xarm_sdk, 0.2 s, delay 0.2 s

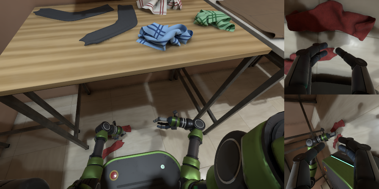R 396 -158 281, 30 76 -57, -21 -53 -82, 34, tips 0 -26 145, 12 25 147, -12 25 147. L 421 124 54, 0 0 -100, 13 -99 0, 19, tips 0 18 145, 12 -18 147, -12 -18 147. Base. Head -9 54. Camera 103 -11 1042, 57 -9 -81, -15 -99 0
right.set_servo_cartesian([396.3, -157.9, 281.3, -125.0, 0.0, -21.4])
right.set_gripper_position(229)
right.move_thumb(0.0, -25.9, 145.5)
right.move_index(11.5, 25.2, 146.7)
right.move_middle(-11.5, 25.2, 146.7)
left.set_servo_cartesian([421.1, 123.9, 54.5, 179.9, 0.0, 7.7])
left.set_gripper_position(131)
left.move_thumb(0.0, 18.4, 145.1)
left.move_index(11.5, -18.5, 146.7)
left.move_middle(-11.5, -17.7, 146.5)
base.move(0.0, 0.0, 0.0)
head.move(-8.7, 54.5)

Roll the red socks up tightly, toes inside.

right.set_servo_cartesian([396.3, -158.0, 281.4, -124.9, 0.0, -21.4])
right.set_gripper_position(230)
right.move_thumb(0.0, -26.1, 145.1)
right.move_index(11.5, 25.4, 146.6)
right.move_middle(-11.5, 24.9, 146.7)
left.set_servo_cartesian([482.3, 102.1, 40.1, 180.0, 0.1, -2.7])
left.set_gripper_position(60)
left.move_thumb(0.0, 13.6, 145.3)
left.move_index(11.5, -12.5, 147.0)
left.move_middle(-11.5, -11.5, 146.9)
base.move(-0.1, 0.0, 0.0)
head.move(-8.7, 54.4)
